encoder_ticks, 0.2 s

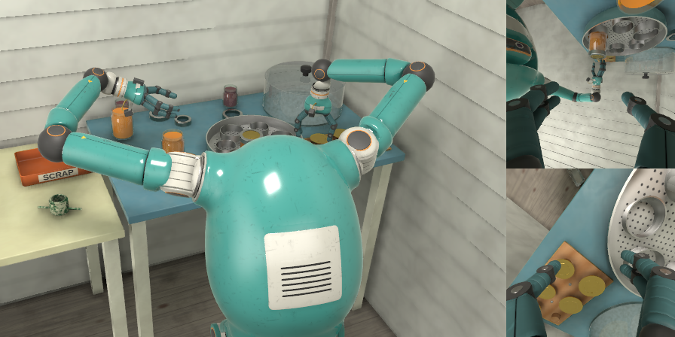R joints 140 86 -107 115 109 -78 -4, 464 -261 94, 0 1 -100, 56 83 1, 88, tips 0 -53 145, 12 52 147, -12 52 147. L joints 79 95 -40 98 -15 74 14, 463 212 248, -10 -93 -34, 99 -10 -1, 91, tips 0 55 145, 12 -54 146, -12 -54 146. Torso joints 372. Base. Camera -1106 392 1058, 80 -23 -55, -24 -97 5
3638,3022,827,3361,3285,1163,2007,88,0,-53,145,12,52,147,-12,52,147,2943,3134,1591,3161,1880,2888,2210,91,0,55,145,12,-54,146,-12,-54,146,372,0,0,2048

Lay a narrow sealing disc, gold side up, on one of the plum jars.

3606,3076,826,3357,3255,1162,1833,89,0,-53,145,12,53,146,-12,53,147,2943,3134,1591,3161,1880,2889,2210,92,0,55,145,12,-54,146,-12,-54,146,372,0,0,2048
